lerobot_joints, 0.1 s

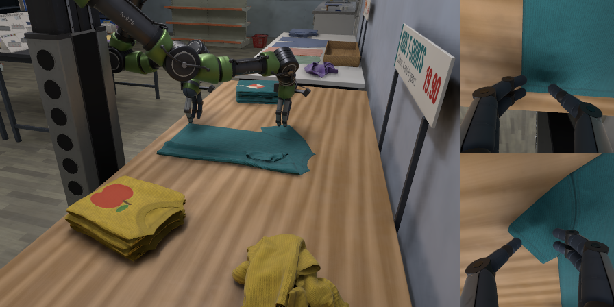R joints -36 40 52 32 -67 125, 584 211 48, 0 0 -100, -9 -100 0, 50, tips 0 -34 145, 12 33 147, -12 33 147. L joints -1 -33 137 41 -100 99, 247 148 45, 0 0 -100, -2 -100 0, 34, tips 0 26 146, 12 -25 147, -12 -25 146. Torso joints 618. Base. Camera 716 -988 504, -24 86 -45, 96 28 0
{"right_j1.pos": -36.0, "right_j2.pos": 40.0, "right_j3.pos": 52.2, "right_j4.pos": 31.7, "right_j5.pos": -66.8, "right_j6.pos": 125.1, "right_grip.pos": 40, "right_thumb_x.pos": 0.0, "right_thumb_y.pos": -34.1, "right_thumb_z.pos": 145.2, "right_index_x.pos": 11.5, "right_index_y.pos": 32.9, "right_index_z.pos": 146.5, "right_middle_x.pos": -11.5, "right_middle_y.pos": 33.1, "right_middle_z.pos": 146.5, "left_j1.pos": -0.8, "left_j2.pos": -33.5, "left_j3.pos": 136.8, "left_j4.pos": 41.0, "left_j5.pos": -100.1, "left_j6.pos": 98.6, "left_grip.pos": 27, "left_thumb_x.pos": 0.0, "left_thumb_y.pos": 25.9, "left_thumb_z.pos": 145.5, "left_index_x.pos": 11.5, "left_index_y.pos": -24.8, "left_index_z.pos": 146.5, "left_middle_x.pos": -11.5, "left_middle_y.pos": -24.9, "left_middle_z.pos": 146.4, "t1.pos": 617.9, "forward.pos": 0.0, "left.pos": 0.0, "turn_left.pos": 0.0}

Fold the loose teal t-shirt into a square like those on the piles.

{"right_j1.pos": -36.1, "right_j2.pos": 40.7, "right_j3.pos": 47.9, "right_j4.pos": 32.5, "right_j5.pos": -63.7, "right_j6.pos": 123.1, "right_grip.pos": 40, "right_thumb_x.pos": 0.0, "right_thumb_y.pos": -34.3, "right_thumb_z.pos": 145.2, "right_index_x.pos": 11.5, "right_index_y.pos": 32.6, "right_index_z.pos": 146.5, "right_middle_x.pos": -11.5, "right_middle_y.pos": 33.3, "right_middle_z.pos": 146.5, "left_j1.pos": -0.2, "left_j2.pos": -33.8, "left_j3.pos": 134.3, "left_j4.pos": 40.7, "left_j5.pos": -98.4, "left_j6.pos": 96.3, "left_grip.pos": 27, "left_thumb_x.pos": 0.0, "left_thumb_y.pos": 25.3, "left_thumb_z.pos": 145.1, "left_index_x.pos": 11.5, "left_index_y.pos": -24.6, "left_index_z.pos": 146.3, "left_middle_x.pos": -11.5, "left_middle_y.pos": -24.4, "left_middle_z.pos": 146.3, "t1.pos": 617.9, "forward.pos": 0.0, "left.pos": 0.1, "turn_left.pos": 0.0}
